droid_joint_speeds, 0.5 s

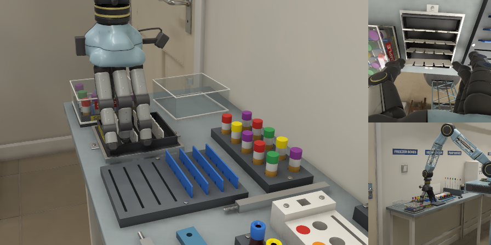R joints -27 43 -12 116 27 24 85, 609 183 63, -1 4 -100, -4 -100 -4, 118, tips 0 -73 176, 30 100 174, 0 68 178, -30 105 172. Torso joints 592. Camera 439 -536 370, 36 84 -41, 92 -39 1

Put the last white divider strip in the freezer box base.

[-0.16, 0.05, -0.13, -0.03, -0.06, 0.03, 0.13, 0.33, 0.000, 0.000, 0.000, 0.000, 0.000, 0.000, 0.000, 0.000, 0.000, 0.000, 0.000, 0.000, 0.000]
